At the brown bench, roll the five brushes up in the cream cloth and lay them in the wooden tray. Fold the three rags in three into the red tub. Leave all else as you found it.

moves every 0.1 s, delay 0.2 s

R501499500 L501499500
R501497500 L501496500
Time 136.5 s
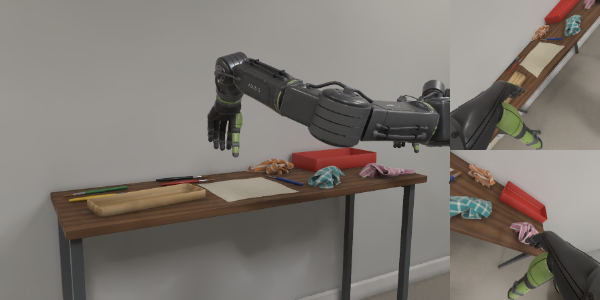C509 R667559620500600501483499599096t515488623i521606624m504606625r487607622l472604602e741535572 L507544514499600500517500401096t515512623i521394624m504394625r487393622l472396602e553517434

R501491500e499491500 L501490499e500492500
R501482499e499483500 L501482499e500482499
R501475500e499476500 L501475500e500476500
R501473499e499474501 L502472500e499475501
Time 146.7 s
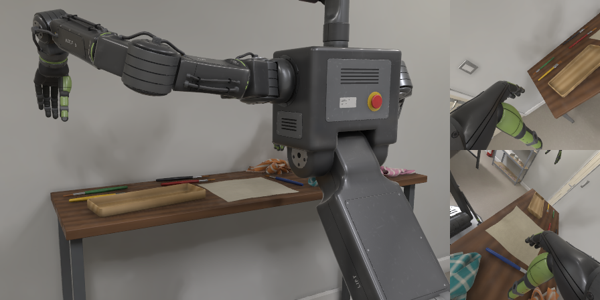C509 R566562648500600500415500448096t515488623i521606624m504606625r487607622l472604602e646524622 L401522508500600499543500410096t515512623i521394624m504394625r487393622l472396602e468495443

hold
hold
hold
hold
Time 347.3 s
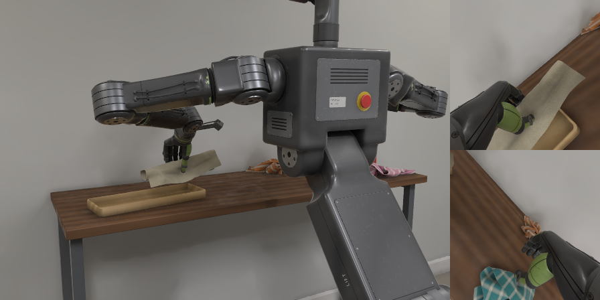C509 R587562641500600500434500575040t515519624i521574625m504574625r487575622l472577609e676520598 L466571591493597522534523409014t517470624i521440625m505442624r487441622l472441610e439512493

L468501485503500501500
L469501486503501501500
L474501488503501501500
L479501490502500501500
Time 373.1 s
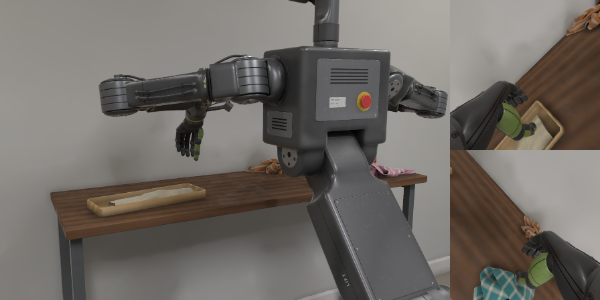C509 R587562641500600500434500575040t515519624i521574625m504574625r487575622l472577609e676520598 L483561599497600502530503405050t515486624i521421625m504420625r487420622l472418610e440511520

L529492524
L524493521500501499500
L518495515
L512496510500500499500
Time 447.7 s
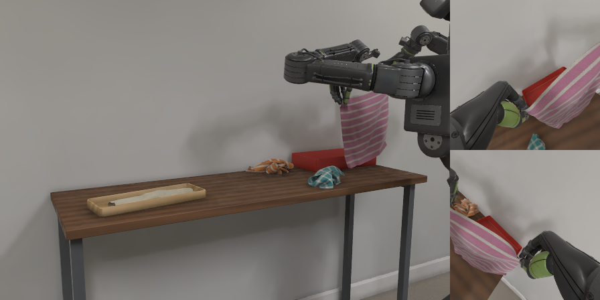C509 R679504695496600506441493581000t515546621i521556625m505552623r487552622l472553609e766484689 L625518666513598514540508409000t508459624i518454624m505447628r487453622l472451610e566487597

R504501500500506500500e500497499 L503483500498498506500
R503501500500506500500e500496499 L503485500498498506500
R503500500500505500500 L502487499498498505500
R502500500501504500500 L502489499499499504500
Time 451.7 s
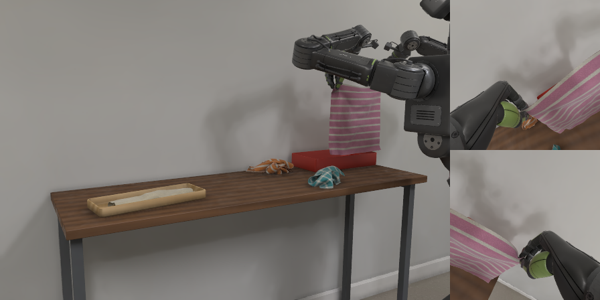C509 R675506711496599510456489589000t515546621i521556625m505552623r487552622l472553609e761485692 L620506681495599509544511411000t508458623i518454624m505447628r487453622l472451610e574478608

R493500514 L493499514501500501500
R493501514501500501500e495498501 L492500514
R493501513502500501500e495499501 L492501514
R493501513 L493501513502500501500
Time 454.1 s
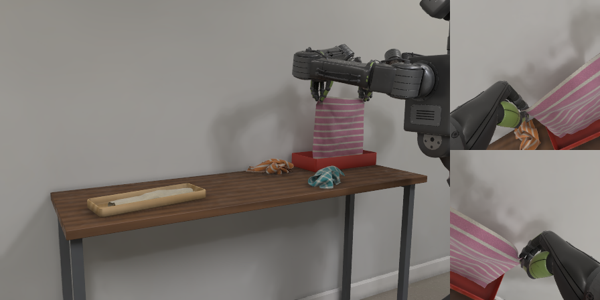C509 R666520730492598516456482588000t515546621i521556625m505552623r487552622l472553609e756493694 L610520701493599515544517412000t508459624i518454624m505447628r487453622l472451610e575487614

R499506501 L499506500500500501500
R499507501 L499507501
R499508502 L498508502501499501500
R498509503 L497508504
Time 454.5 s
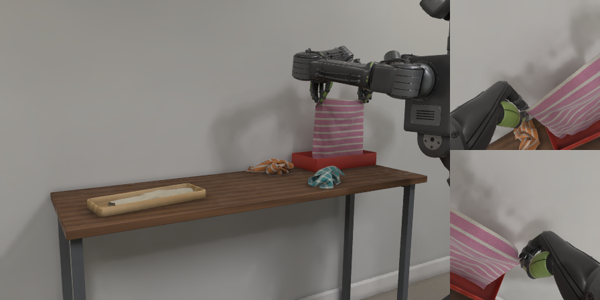C509 R665523731492598516456482588000t515546621i521556625m505552623r487552622l472553609e756494695 L610522702492599515544517412000t508459624i518454624m505447628r487453622l472451610e575489614

R497509505 L497509505
R496508507501500501500 L496508506501500501500
R496508507 L495508507502500501500
R496508507501500501500 L495508508
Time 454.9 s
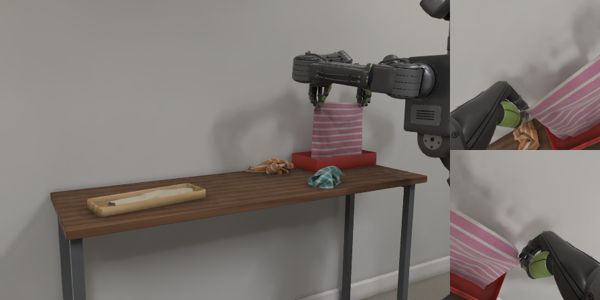C509 R664527733492598516456482588000t515546621i521556625m505552623r487552622l472553609e755496695 L609526704491598516544518412000t508459624i518454624m505447628r487453622l472451610e575491615

R496507508502500501500 L496508508501500500500
R495507508 L496507508502500501500
R496508507 L496508507
R496509507502501501500e495502501 L496508507
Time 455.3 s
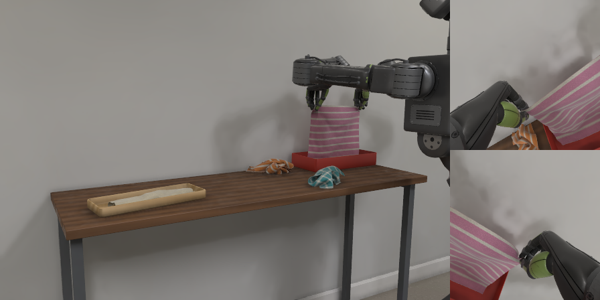C509 R662531737491598518456480588000t515546621i521556625m505552623r487552622l472553609e753499695 L606530708491598518544520413000t508459624i518454624m505447628r487453622l472451610e575494616

R496509507 L495508507501500501500
R496507507 L496508507
R496508507501500500500 L496509507501500500500
R496509507 L496509507502500500500
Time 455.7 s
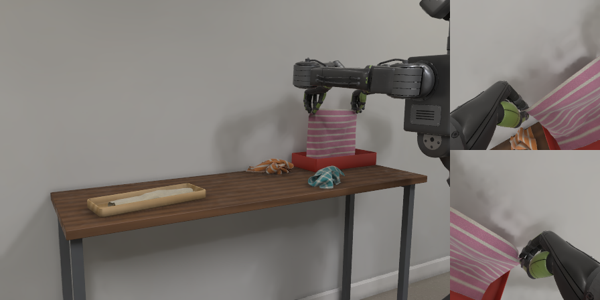C509 R660535741490598520457478588000t515546621i521556625m505552623r487552622l472553609e751500696 L605534712489598519544522413000t508459624i518454624m505447628r487453622l472451610e576496617

R497509507501500501500 L495509507e502504503
R496509507 L496509507501500501500e503503504
R496508507501500501500 L496508507e503505504
R496509507502500500500 L496509507501500500500e503506504
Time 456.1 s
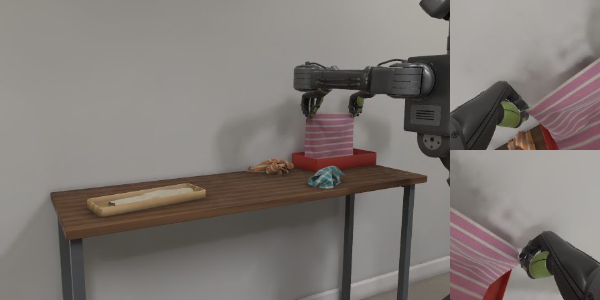C509 R658539745489597520457477587000t515546621i521556625m505552623r487552622l472553609e750502696 L603539715489597521543523413000t508459624i518454624m505447628r487453622l472451610e577498619

R496508507 L496508507
R497508506501500500500 L496508506501500501500
R497506505501500501500 L496506505
R498506504 L498506504501500500500
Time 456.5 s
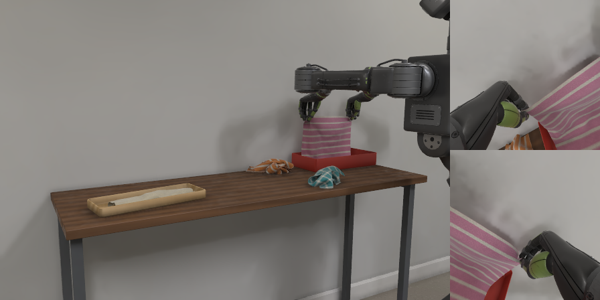C509 R657544748489597522457476587000t515546621i521556625m505552623r487552622l472553609e747504696 L601543719489597522543524413000t508459624i518454624m505447628r487453622l472451610e578500620

R498505504 L498505504
R498503503 L498503502
R499502502501500500500 L499501501501500501500
L499500500
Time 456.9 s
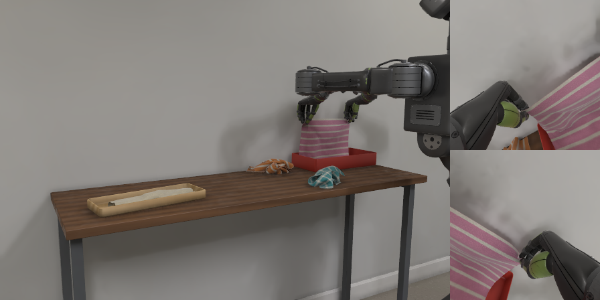C509 R655547751489597522457475587000t515546621i521556625m505552623r487552622l472553609e746506696 L600546722489597522543525413000t508459624i518454624m505447628r487453622l472451610e579502621

hold
hold
hold
hold
hold
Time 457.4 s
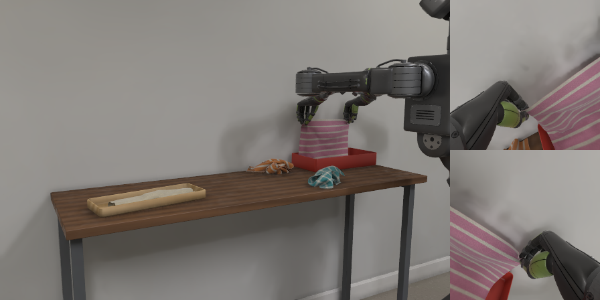C509 R655547751489597523457474587000t515546621i521556625m505552623r487552622l472553609e746506696 L599546722488597523543526414000t508459624i518454624m505447628r487453622l472451610e579502621

R501500498 L501500498
R501501496499500500500 L501501496499500499500
R502503495 L500503494
R502504494499500499500 L500504494499500499500
R503505493498500499500 L501506492498500499500
R503506492498499499500 L502507491498500499500
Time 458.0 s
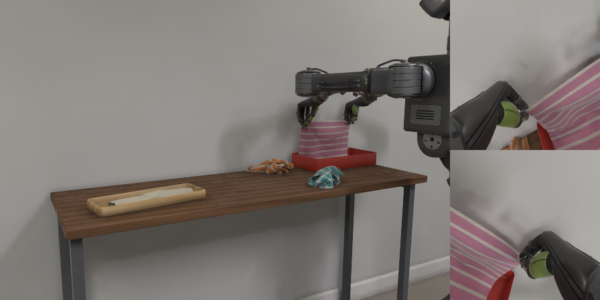C509 R656549750489597522457476587000t515546621i521556625m505552623r487552622l472553609e746507696 L600548720489597522543524413000t508459624i518454624m505447628r487453622l472451610e578503620

R504508492498500499500 L502508491498500499500
R504508491498500498500 L502508490498500499500
R504508491498500498500 L503508490498500499500
R504509491498500498500 L503509490498499500500
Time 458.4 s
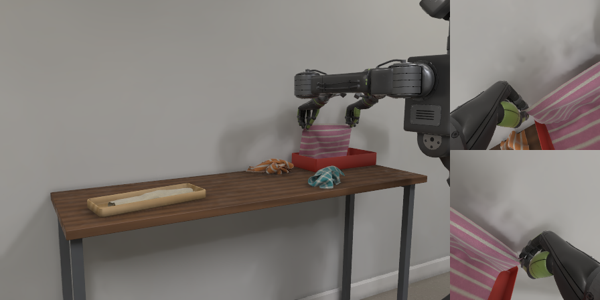C509 R657552746491598519456479588000t515546621i521556625m505552623r487552622l472553609e748508696 L601552717490598519543521412000t508459624i518454624m505447628r487453622l472451610e577504619

R505509491 L504509490497499500500
R505509491499500498500 L504509490497500500500
R505508490499500498500 L504509491498500500500e500500500
R505508490498500498500 L504509491498500500500
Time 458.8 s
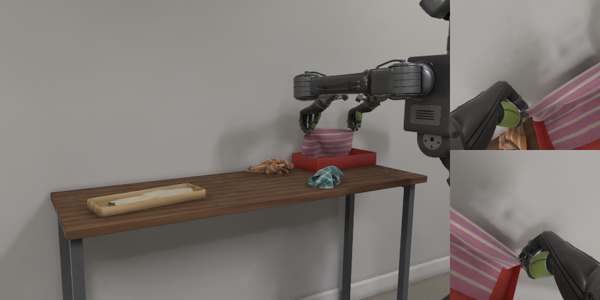C509 R659557743493598516456482588000t515546621i521556625m505552623r487552622l472553609e749510696 L602556713491598515544517412000t508458624i518454624m505447628r487453622l472451610e577506618

R505509491 L505508491498500500500
R504510491499500498500 L505509490498500500500
R504509491499501498500 L504508491498500500500
R504508490498500498500e501500500 L504509491498500500500
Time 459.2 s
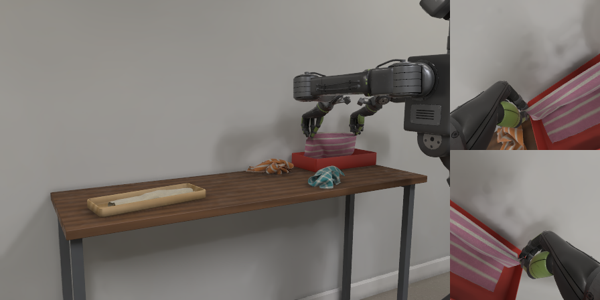C509 R661561739496599514455485588000t515546621i521556625m505552623r487552622l472553609e750511695 L604560709491599512544515412000t508458623i518454624m505447628r487453622l472451610e576507617

R505508490e502499500 L504509490498500499500
R505508491499500499500 L504509490498500499500
R505509491498501498500 L504508491498500500500
R505509491 L504509491497500500500
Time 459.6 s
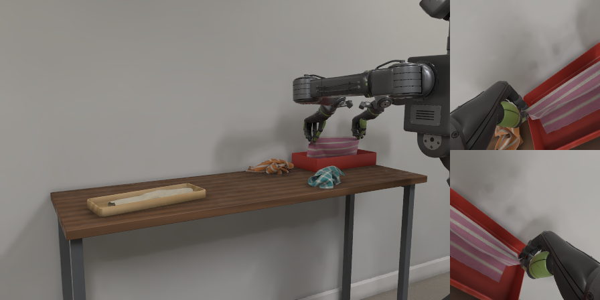C509 R663565735498599512455488589000t515546621i521556625m505552623r487552622l472553609e751512695 L606565705492599509544512411000t508458623i518454624m505447628r487453622l472451610e576509616

R504508491499500499500 L504508491
R504507492499500499500 L504508492498500499500
R503506493498500499500 L503506493
R503505494499500499500 L503505494499500500500
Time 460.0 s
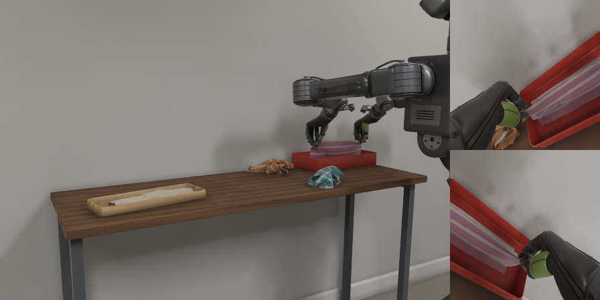C509 R664569732500600510455491589000t515546621i521556625m505552623r487552622l472553609e752513695 L608569702492600506545509411000t508458623i518454624m505447628r487453622l472451610e576511616

R502504495499500499500 L502503495499500500500
R502502496 L502502496499500500500
hold
hold
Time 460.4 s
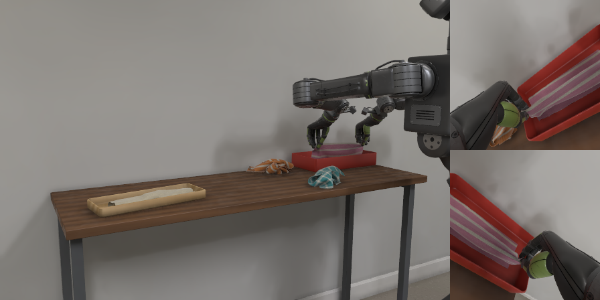C509 R665572730501600508455493589000t515546621i521556625m505552623r487552622l472553609e752514695 L609571700493600504545507411000t508458623i518454624m505447628r487453622l472451610e576512616

hold
L500499499
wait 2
R500500500 L500500499
R500500500500499500500 L500501500500501500500
R499501501 L499502501499502501500
R499502502500498500500 L499502501499502501500
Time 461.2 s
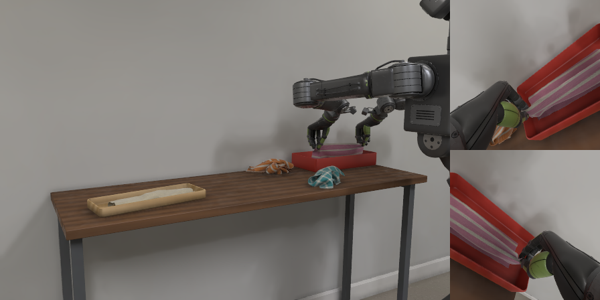C509 R665572730501600508455493589000t515546621i521556625m505552623r487552622l472553609e752514694 L609571700492600504545507411000t508458623i518454624m505447628r487453622l472451610e576512616

R499503502 L499503502499502501500
R500503502499498500500 L499503502499502501500
R499502502499498500500 L499503502499502501500
R499502503500498500500 L499503503499502501500
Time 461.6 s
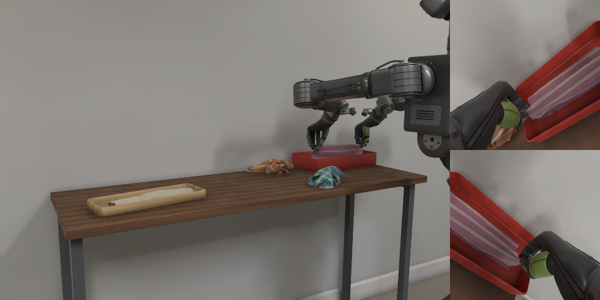C509 R665573731501600508453494588000t515546621i521556625m505552623r487552622l472553609e752515694 L608573701491600503542506409000t508458623i518454624m505447628r487453622l472451610e576512617

R498503502500498500500 L498503503500502501500
R499503502500498500500 L499503503500502501500
R499502503500498500500 L498503502499502501500
R498502503 L499503502e503499504
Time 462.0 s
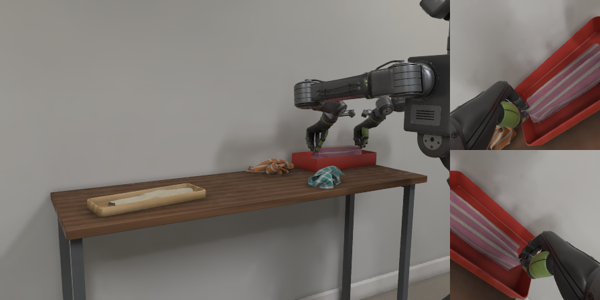C509 R664575732501600507450495586000t515546621i521556625m505552623r487552622l472553609e752515694 L607575703490599502539506408000t508458623i518454624m505447628r487453622l472451610e577513618

R498502503499499499500 L499503503499501500500e503498504
R499503503 L498502503499501501500
R498502503500498500500 L498503502499502501500
R498503502 L499503502
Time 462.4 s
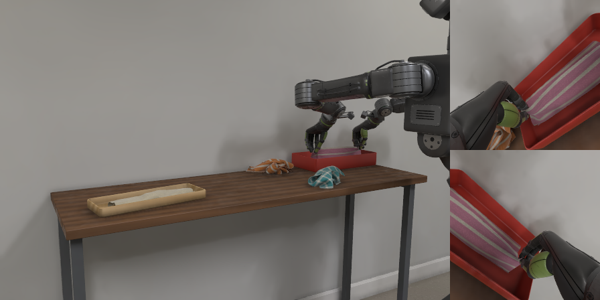C509 R663576734501600506448496585000t515546621i521556625m505552623r487552622l472553609e750516695 L607576704489599500537504407000t508458623i518454624m505447628r487453622l472451610e578512619

R499502502500499500500 L498503503500501501500
R499502503500499499500 L498503503499501501500
R498502504 L498503503
R498503503500499500500 L498502503499501501500
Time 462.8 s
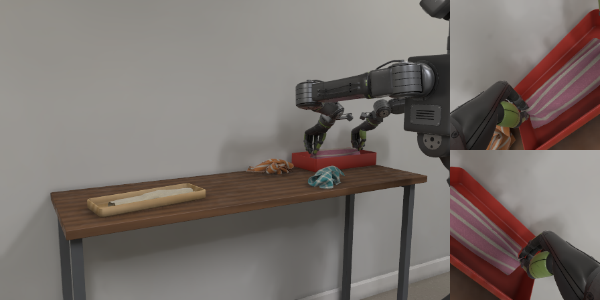C509 R663578735501600505446496584000t515546621i521556625m505552623r487552622l472553609e749516695 L606578706488599500535504406000t507458623i518454624m505447628r487453622l472451610e579513620

R498503502500499500500 L498502503
R498502503500499499500 L498502503
R498502503 L499503502500501501500
R499503503 L498503502499501501500
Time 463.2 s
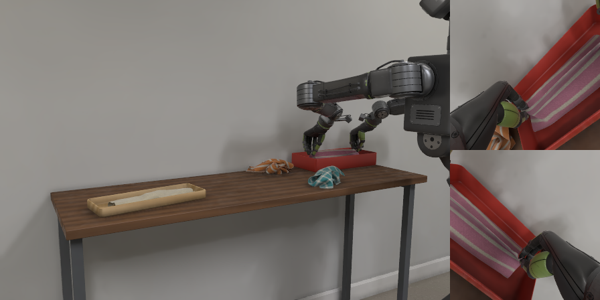C509 R662580737502600505445497584000t515546621i521556625m505552623r487552622l472553609e747517695 L605580708487599498534503406000t507458623i518454624m505447628r487453622l472451610e581514621

R499503502 L498503503
R499503503500499499500 L498502503
R498502503 L498502503500501500500
R498502503 L499503502
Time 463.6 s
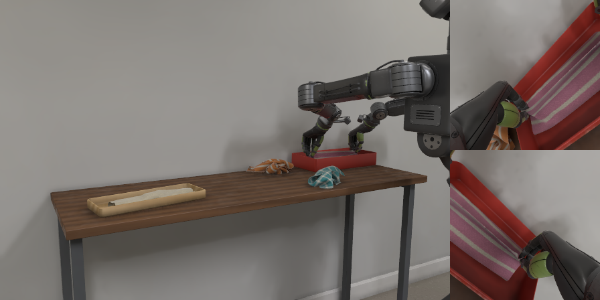C509 R661581739503600505445497583000t515546621i521556625m505552623r487552622l472553609e746518695 L604582709486599497533502406000t507458623i518454624m505447628r487453622l472451610e582515622

R498503503499500500500 L498503502499501501500
R499503503 L498503502
R499502503 L498503503
R498502502 L498503503
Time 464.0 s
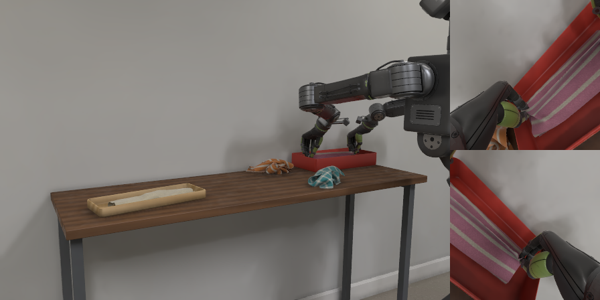C509 R660583741503600504444499583000t515546621i521556625m505552623r487552622l472553609e744518695 L604583711485599497532502405000t507458623i518454624m505447628r487453622l472451610e583515623

R498503503 L498503502500500500500
R498503503500499499500 L498503502
R499502503 L499502502
R499502503 L498502503499500500500t509483495i502508497m500510495
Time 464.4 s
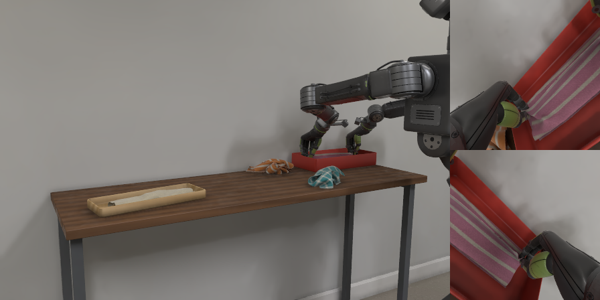C509 R659585742504600504444499583000t515546621i521556625m505552623r487552622l472553609e742519695 L603585712485599496532501405000t507458623i518454624m505447628r487453622l472451610e584516624

R499503502 L498503503t509486496i502506498m500509496
R498503502e492499501 L498503502t508489497i502505498m500508496
R498503502 L498503502
R498502503500500500500t502509497i500490497m500499500 L498503502
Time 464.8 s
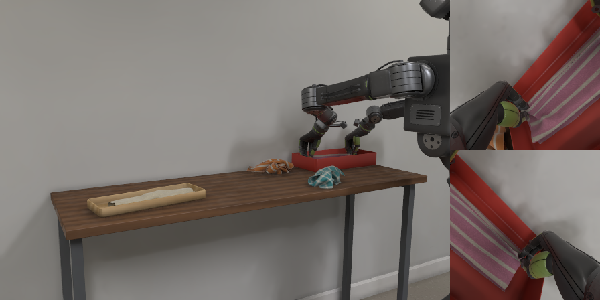C509 R659587744504600503443500582000t515546621i521556625m505552623r487552622l472553609e740519695 L602587714485599495532500405000t508459624i520454624m504447628r487453622l473451610e586517626

R499503503t502507497i500492497m499500500 L498503502
R499502503t502508497i499491497r500499500 L498503502
R499501502t501505498i499493497 L498502502
Rt501502499i499494498
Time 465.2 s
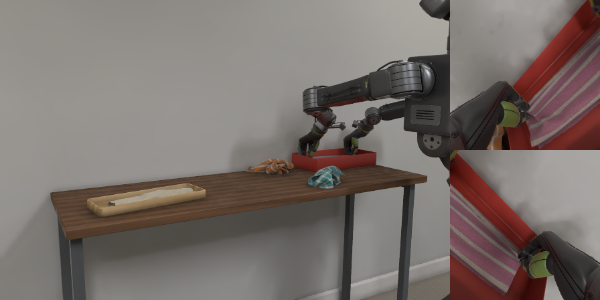C509 R658588745504600503443500582000t516546622i522556625m504552624r487552622l473553609e738520695 L601588716485599495532500405000t508459624i521455624m504447628r487453622l473451610e587518626

R500500499m501500500 Lt508485496i499505498m500509496
Lt507488497i499504499m500508496
R500499499
hold
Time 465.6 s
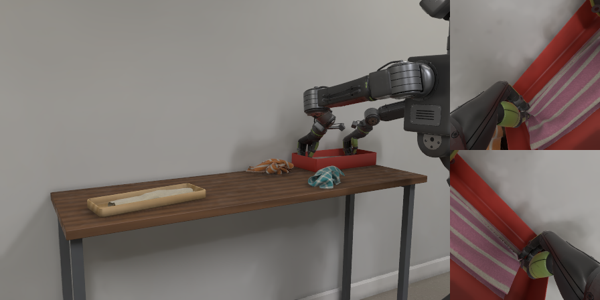C509 R657589746504600503443500582000t515545622i521556625m504552624r488551622l473553609e738520695 L601589716485599495532500405000t509459624i522455624m503447628r487453622l473451609e587519627

hold
Rt501501500i500497499m500502501r500502500l499502500 L500499499t507491497i499502499m501505496r500498500l499498500
Rt500491502i500504500m499509502r500508500l500507501 L501499499499501499500t507502499i500491502m501495498r500492500l498491501
R500498499t500482502i500511500m500512501r500517501l499512500 L502499499t507514500i500481502m501485499r499482500l497479501
Rt500481502i500513500m500514501r500513500l500512500 L502498499t506517501i500477502m501488500r500481500l499484500
Rr500508499 L502498499t504516501i500481500m500488499l500489499
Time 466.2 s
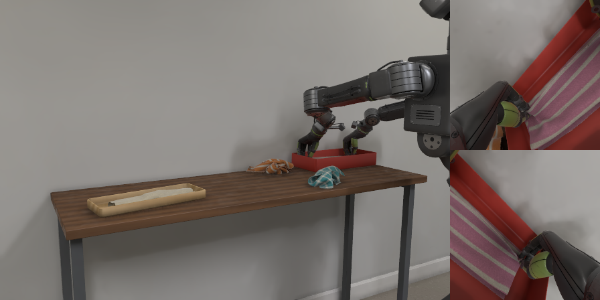C509 R657589746504600503443500582002t515541623i521557625m504558625r487555622l472557610e738520695 L601589716485599494531499405000t509460623i521452625m504445626r487448622l472446610e588519627

Rr500505499l501508500 Lt501507500i500490499r501493500l501494499
Lt500502500i500497499m500497499
Rr500503500l500504500 Ll501497500
hold
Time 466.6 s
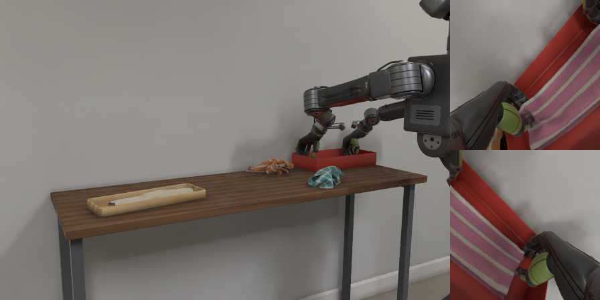C509 R657589746504600503443500582029t515525624i521569625m504569626r487568622l473569610e738520695 L602589716486599494531499405030t516476624i521430626m504431625r488431622l472430609e588519627

hold
hold
R500495498 L500495499501500500500
R500490498 L501491499e499494501
R499485499501501501500 L501485500502500500500e498491501
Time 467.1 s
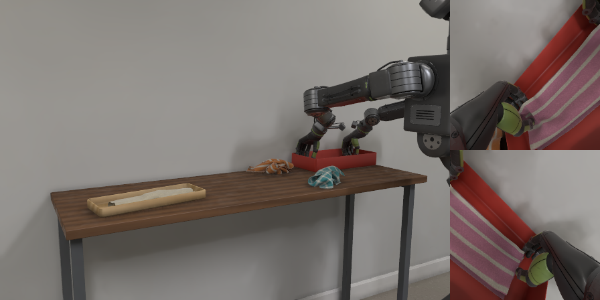C509 R657588746504600503443500582030t515524624i521569625m504569626r487570622l473572610e738520695 L602588716486599495531500405030t515476625i521431625m504431625r488431622l473428609e587518627

R499482498502501502500 L501481499503500500500
R499479497502500502500 L500479498503499500500
R500478496502500501500 L499479497503499500500
R500478494501500501500 L499479494502500500500
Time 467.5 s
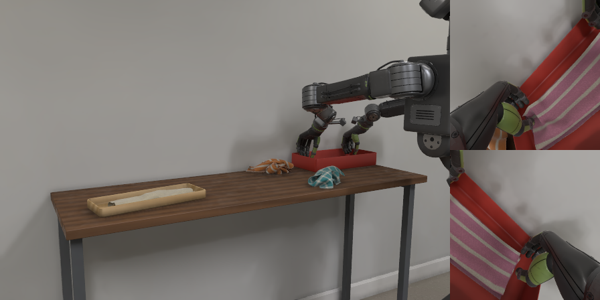C509 R657581746502600505444497583030t515524624i521569625m504569626r487570622l473572610e740517695 L602581717486599498532503405030t515476625i521430625m504431625r488431622l473428609e585514626

R501480491500500501500 L499479492502500499500
R501481489500500502500 L498480489501500498500
R501480488499500502500 L497480488501500497500
R502481487 L498481487501501497500e489490489
